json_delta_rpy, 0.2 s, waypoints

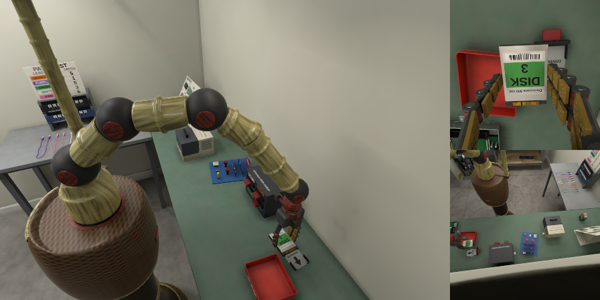R 703 -61 153, -2 0 -100, 94 33 -2, 69. Base. Camera 416 -609 1036, 8 79 -60, 99 -12 -2

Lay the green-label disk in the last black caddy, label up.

{"arm": {"position": {"x": 49.7, "y": -6.3, "z": -38.4}, "rotation": {"roll": 0.1, "pitch": -0.9, "yaw": 0.5}, "grip": 0.44}, "base": {"forward": -0.1, "left": 0.0, "turn_left": 0.0}}
